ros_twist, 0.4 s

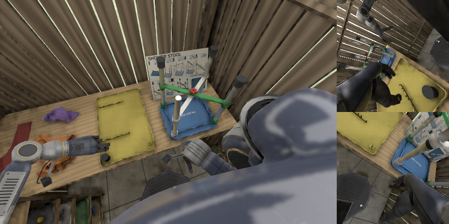R 167 -168 927, -40 2 -92, 88 -26 -39, 96, tips 15 -12 123, 21 106 124, 4 106 125, -13 107 122, -28 104 102. L 395 182 965, 32 -24 -91, 39 91 -11, 52, tips 15 -13 124, 24 -80 125, 7 -80 126, -10 -41 66, -22 -40 59. Base. Head -27 59. Camera 92 -30 1572, 47 -23 -85, -45 -89 0

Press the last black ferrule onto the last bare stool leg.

right_twist: {linear: {x: -0.001, y: 0.001, z: 0.000}, angular: {x: 0.00, y: 0.00, z: 0.00}}
right_gripper: {position: 0.096}
right_thumb: {thumb_x: 0.000, thumb_y: 0.000, thumb_z: 0.000}
right_index: {index_x: 0.000, index_y: 0.000, index_z: 0.000}
right_middle: {middle_x: 0.000, middle_y: 0.000, middle_z: 0.000}
right_ring: {ring_x: 0.000, ring_y: 0.000, ring_z: 0.000}
right_little: {little_x: 0.000, little_y: 0.000, little_z: 0.000}
left_twist: {linear: {x: -0.020, y: 0.074, z: -0.161}, angular: {x: -0.01, y: 0.00, z: -0.01}}
left_gripper: {position: 0.052}
left_thumb: {thumb_x: 0.000, thumb_y: 0.000, thumb_z: 0.000}
left_index: {index_x: 0.000, index_y: 0.000, index_z: 0.000}
left_middle: {middle_x: 0.000, middle_y: 0.000, middle_z: 0.000}
left_ring: {ring_x: 0.000, ring_y: 0.000, ring_z: 0.000}
left_little: {little_x: 0.000, little_y: 0.000, little_z: 0.000}
cmd_vel: {linear: {x: 0.000, y: 0.000}, angular: {z: 0.000}}
head: {pan: 0.00, tilt: 0.00}
